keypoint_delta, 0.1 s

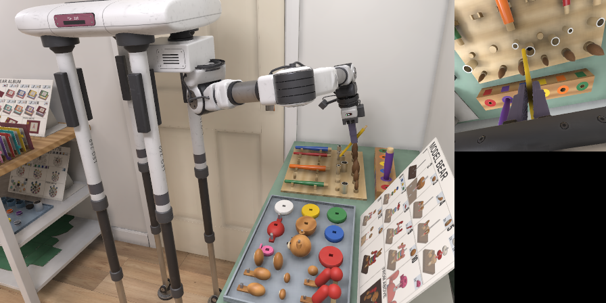R 405 475 1108, 21 98 -7, 32 0 95, 10. Base. Camera 615, -3 41 91, 100 6 0

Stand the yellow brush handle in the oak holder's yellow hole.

R509495512542488496536488478 B500500500
